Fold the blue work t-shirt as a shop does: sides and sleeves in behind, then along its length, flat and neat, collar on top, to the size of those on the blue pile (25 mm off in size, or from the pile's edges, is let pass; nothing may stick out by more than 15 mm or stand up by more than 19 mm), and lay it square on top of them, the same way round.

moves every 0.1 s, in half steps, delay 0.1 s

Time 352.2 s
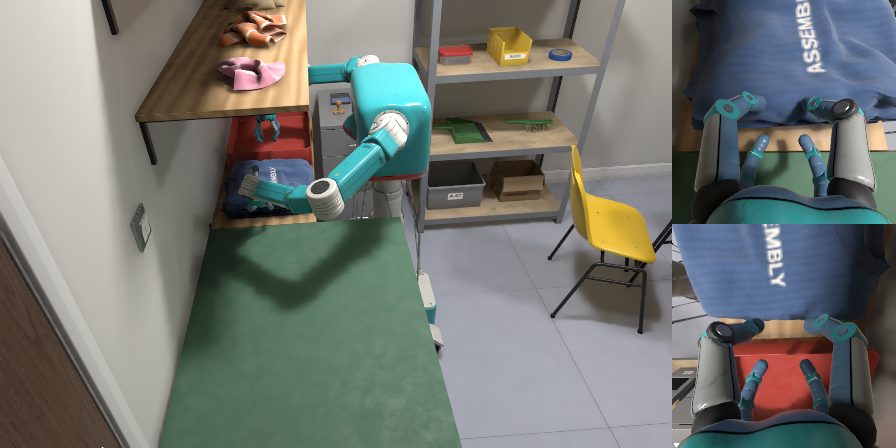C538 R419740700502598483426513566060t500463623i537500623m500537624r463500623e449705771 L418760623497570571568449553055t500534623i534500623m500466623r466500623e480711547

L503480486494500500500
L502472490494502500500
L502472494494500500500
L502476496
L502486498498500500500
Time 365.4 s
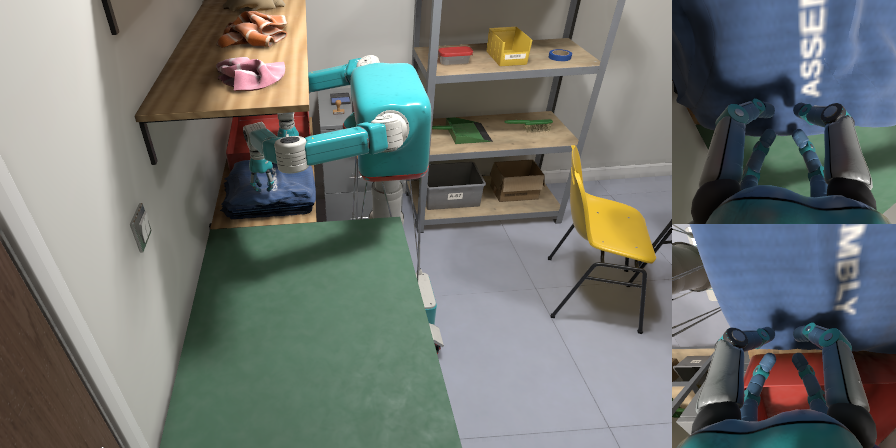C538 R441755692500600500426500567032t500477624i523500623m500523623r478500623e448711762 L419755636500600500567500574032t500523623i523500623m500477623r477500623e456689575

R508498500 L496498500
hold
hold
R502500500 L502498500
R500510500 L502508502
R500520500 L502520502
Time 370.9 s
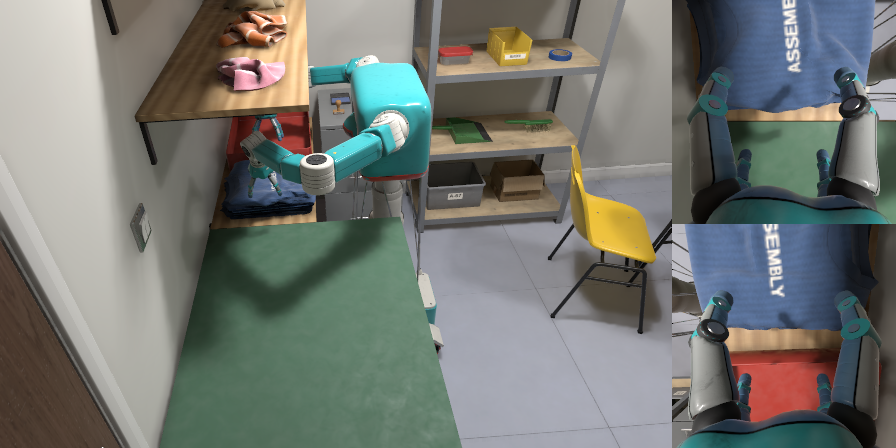C538 R418740701502594466426524562126t500428623i572500623m500572623r428500623e453709778 L424741622498591542567470568126t500571623i572500623m500429623r428500623e476690548

L529502517488500500500t500489500i488500500r511500500
L535504519484500499500t500491500i489500500m500510500r511500500
L539508523480500499500t500494500i489500500m500510500r511500500
L541510526480500499500t500495500i488500500m500511500r511500500
L543512526478500499500t500495500i488500500m500511500r511500500
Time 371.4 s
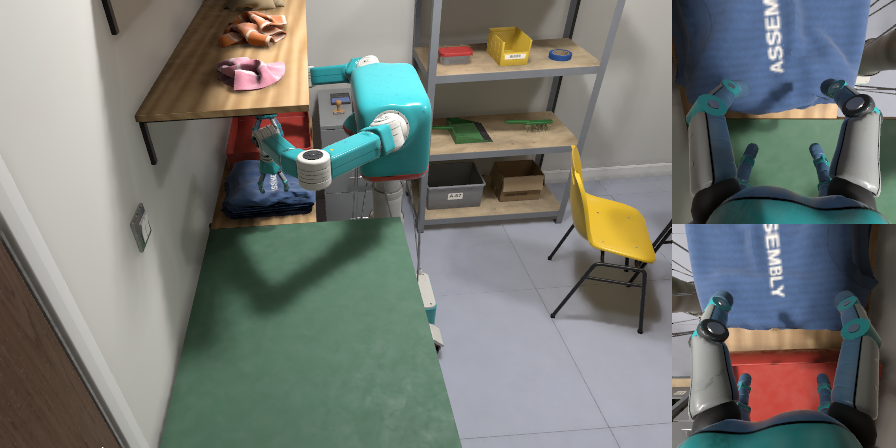C538 R418740701502594466426524562126t500428623i572500623m500572623r428500623e453709778 L433743627498596529567480572097t500556624i554500623m500445624r446500624e474688550

L541514526478500499500t500494500i488500500m500511500r511500500
L539518525480500499500t500493500i488500500m500511500r511500500
L537520525480500497500t500492500i488500500m500511500r511500500e469494539
L533520523482500497500t500491500i488500500m500512500r512500500
L529520521484500499500t500492500i488500500m500513500r512500500
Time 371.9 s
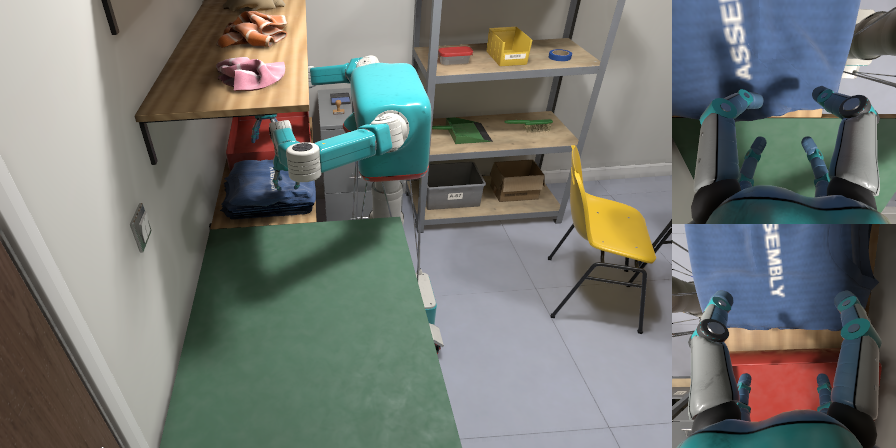C538 R418740700502594466426524562126t500428623i572500623m500572623r428500623e453709778 L443749633499600509566494574071t500546624i537500623m500461624r461500624e466686559

L525516515488500500500t500489500i487500500m500513500r513500500
L520512511490500500500t500488500i487500500m500513500r513500500
L510504506t500487499i494500499m500507499r506500499
Lt500486499i495500499m500507499r507500499
Lt500491499m500503499r503500499
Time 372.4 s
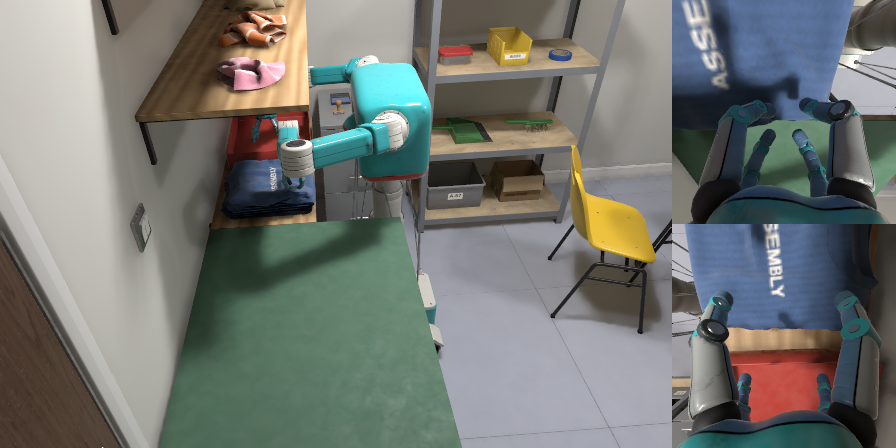C538 R418740701502594466426524562126t500428623i572500623m500572623r428500623e453709778 L447753636499600500566500575038t500529623i521500623m500477623r477500623e461687566

Lt500495498i488500496m500512496r512500496
Lt500497500i499500500m500502500r502500500
L502498500t500494498i493500497m500508497r508500497
Lt500485494i483500490m500517490r517500490
L502500500t500501501i501500501m500500501r500500501
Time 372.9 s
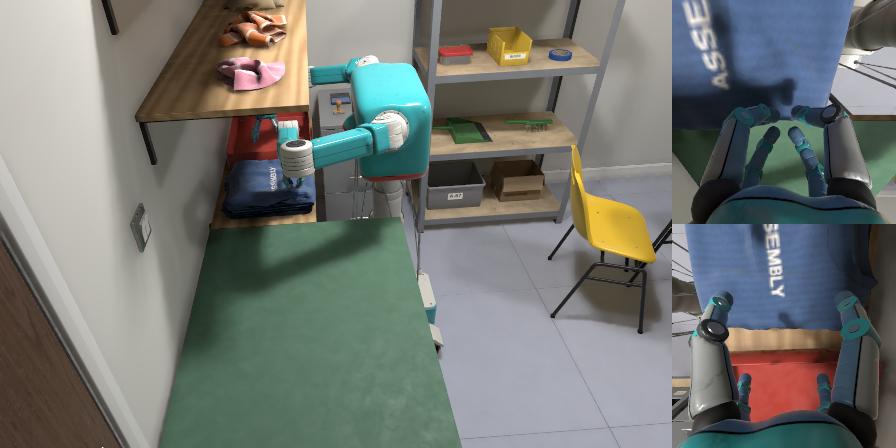C538 R418740701502594466426524562126t500428623i572500623m500572623r428500623e453709778 L447753636500600500566500575019t500518621i514500621m500486621r486500621e461687565

L502506500t500496498i494500497m500507497r507500497
L502514502500502498500t500506504i511500506m500489505r489500506
L500522502i509500504r491500504
L500526502
L502526500
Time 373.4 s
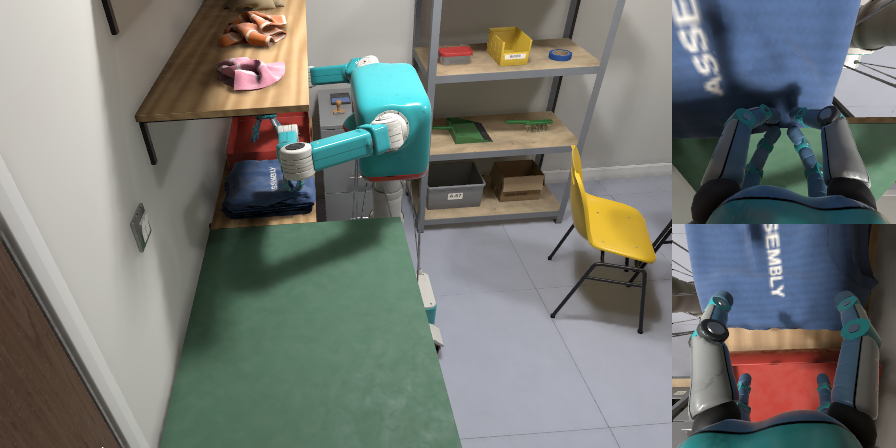C538 R418740701502594466426524562126t500428623i572500623m500572623r428500623e453709778 L447758636501600500567500574020t500518623i516500622m500484622r484500622e461690566

L500524500
L500518500
L502510502
L502504502
L502500500r499500500
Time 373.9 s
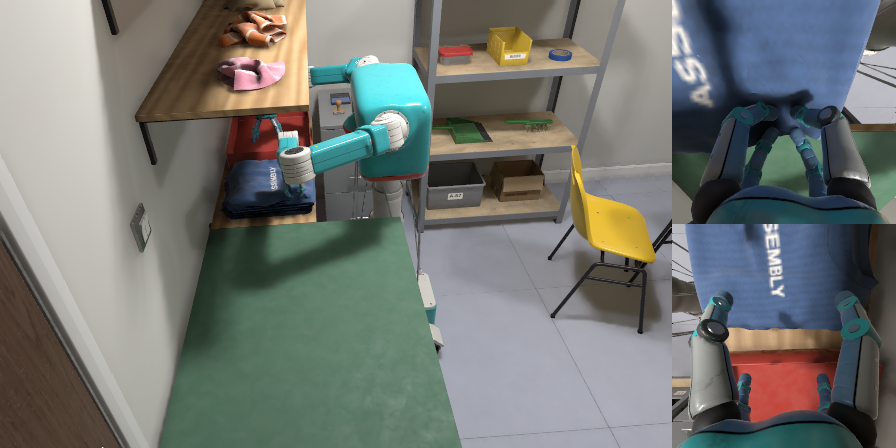C538 R418740701502594466426524562126t500428623i572500623m500572623r428500623e453709778 L447763636500600500567500574023t500518623i518500623m500482623r482500623e461694567

Lm500499501
hold
Li502500500r498500500
L502502500t500501500
Li502500501
L502502500
L502502500m500498501r499500501
R502498500 Li502500501
L502504498t500501501
Li503500502
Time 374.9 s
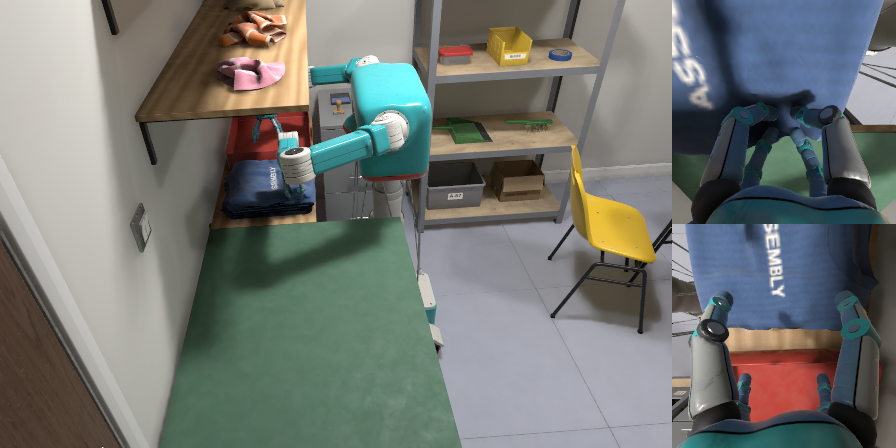C538 R419740701502594466426524562126t500428623i572500623m500572623r428500623e453709778 L447764636500600500567500574023t500518623i518500623m500482623r481500623e460694567

hold
L502504500
hold
Li504500501
hold
Lr498500501
hold
Li504500502
hold
L502500498t500510501i513500502m500489501r490500501
L504492498t500521500i524500501m500478500r479500500
L504482498t500523499i526500500m500476499r477500499
L502470500t500518498i522500499m500480498r486500499
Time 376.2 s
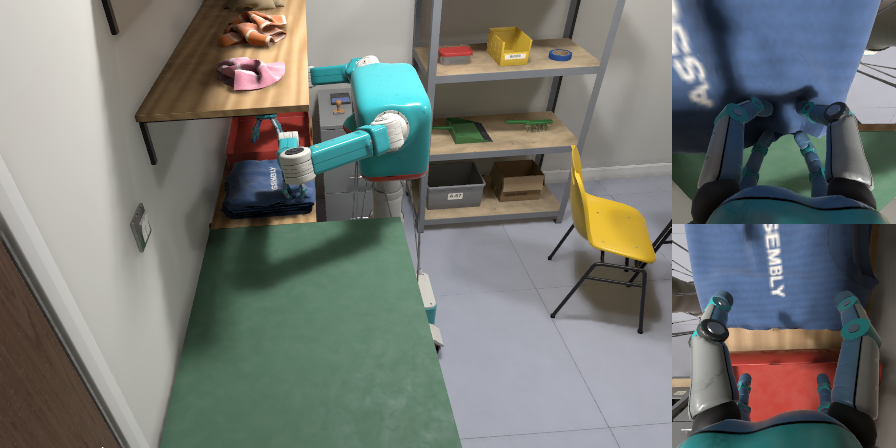C538 R419740701502594466426524562126t500428623i572500623m500572623r428500623e453709778 L447763636500600500567500574047t500531624i530500624m500470624r470500624e461694567

L498464496504500502500t500506499i514500498m500489498r498500499
L494460488514500503500t500494500i491500499m500508499r510500499
L489460478522500501500t500481497i471500494m500527495r524500494
L481466471526500501500t500499501i498500501m500501502r501500501
L477478471526500501500t500500501i500500501m500499502r495500502
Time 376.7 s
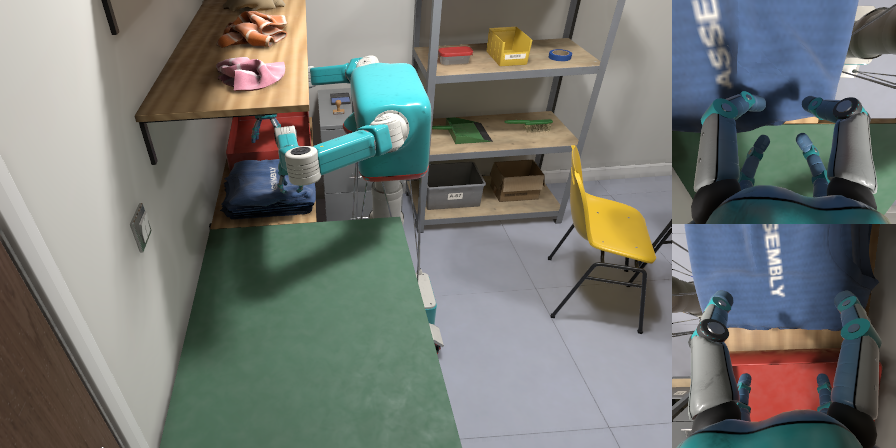C538 R419740700502594466426524562126t500428623i572500623m500572623r428500623e453709778 L445754633499599512567491574045t500531621i529500621m500472621r475500620e465690560

L475488471526500501500
R502496500 L471496471528500503500
L465500469528500503500r498500500
L463500471528500501500
L461502473530500501500
